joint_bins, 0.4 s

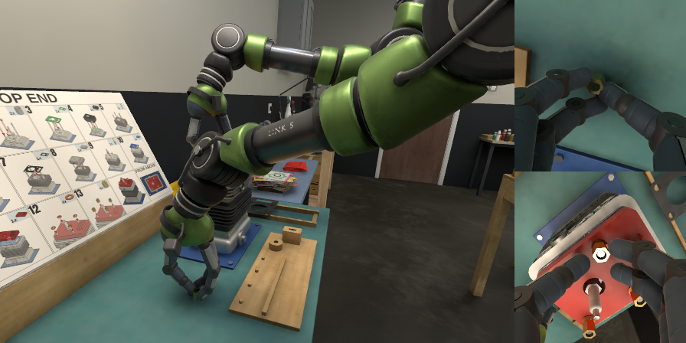R joints -14 15 84 24 -75 129, 579 -75 220, -1 -13 -99, -46 -88 12, 16, tips 0 -17 146, 12 16 147, -12 16 147. L joints -17 7 60 -29 -43 -132, 492 130 23, -12 3 -99, 96 25 -11, 0, tips 0 7 144, 12 -15 146, -12 0 143. Torso joints 844. Base. Camera 252 468 354, 35 -90 -27, -93 -37 4

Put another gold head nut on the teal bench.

128 128 126 129 130 126 6 128 135 128 128 125 128 128 123 128 128 128 126 127 129 129 0 128 136 131 128 114 134 128 126 129 128 128 128 128
